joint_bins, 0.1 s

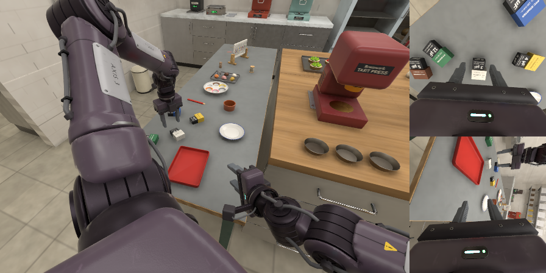R joints 102 1 -115 111 -6 -25 -162, 335 279 120, 18 86 -48, 10 47 88, 45. L joints -13 125 -39 82 -38 41 7, 314 679 67, 0 -1 -100, 100 6 0, 56. Torso joints 690. Camera 100 74 556, 40 61 -68, 84 -55 0

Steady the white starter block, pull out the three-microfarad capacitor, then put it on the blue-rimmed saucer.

128 128 128 128 128 128 128 104 129 128 127 129 128 127 128 130 128
